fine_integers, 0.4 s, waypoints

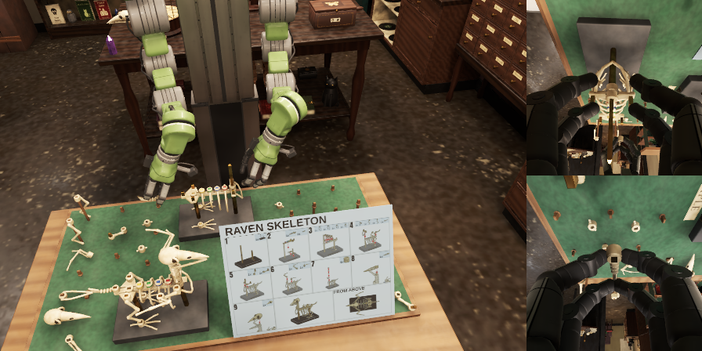R 503 -231 192, 1 -46 -89, 100 0 1, 10, tips 18 -13 146, 18 13 146, -18 5 145, -18 -5 145. L 477 50 193, 0 -47 -88, 100 1 -1, 33, tips 18 23 147, 18 -25 147, -18 -24 147, -18 25 147. Base. Camera 1310 14 979, -73 7 -69, 13 99 -4
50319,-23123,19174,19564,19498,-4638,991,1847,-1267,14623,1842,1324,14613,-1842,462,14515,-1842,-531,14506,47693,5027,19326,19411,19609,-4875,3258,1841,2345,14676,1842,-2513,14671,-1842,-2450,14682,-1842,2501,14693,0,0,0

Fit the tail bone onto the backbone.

47563,-16966,21476,19566,19519,-4827,0,1846,695,13662,1842,-1531,13089,-1842,-1976,12978,-1842,1974,12977,47726,5273,19271,19442,19639,-4851,1004,1841,1044,14329,1842,-785,14180,-1842,-661,14194,-1842,709,14205,2,0,-2
